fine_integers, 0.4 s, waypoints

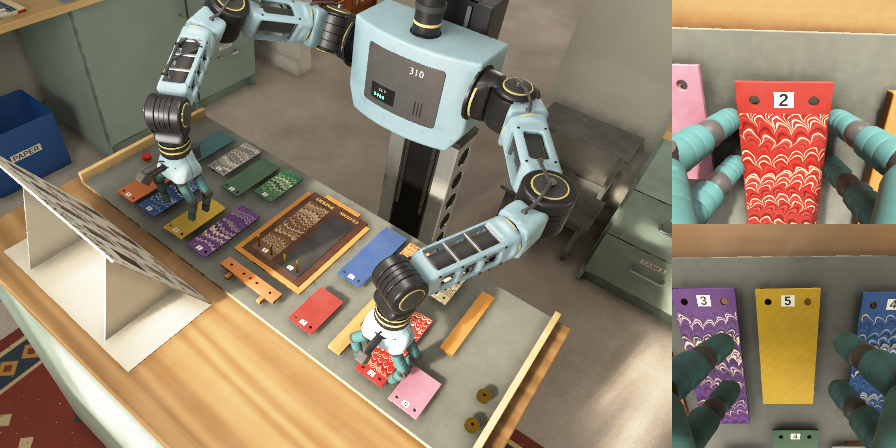R 580 -212 84, 0 0 -100, 0 -100 0, 63, tips 19 -40 131, 19 40 131, -19 40 131, -19 -40 131. L 579 307 25, 0 0 -100, 2 -100 0, 54, tips 19 35 131, 19 -35 131, -19 -35 131, -19 35 131. Base. Camera 1044 506 862, -57 -40 -71, -63 78 6
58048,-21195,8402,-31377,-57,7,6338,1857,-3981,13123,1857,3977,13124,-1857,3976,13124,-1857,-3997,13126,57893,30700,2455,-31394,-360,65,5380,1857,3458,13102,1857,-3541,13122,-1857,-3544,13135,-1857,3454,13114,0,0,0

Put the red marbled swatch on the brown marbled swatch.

58092,-21203,8308,-31379,-61,14,6363,1857,-3988,13135,1857,3989,13158,-1857,3989,13157,-1857,-4006,13158,57505,29029,7111,-31406,-360,72,3880,1857,2641,12982,1857,-2230,12915,-1857,-2223,12929,-1857,2153,12905,-7,-3,-2
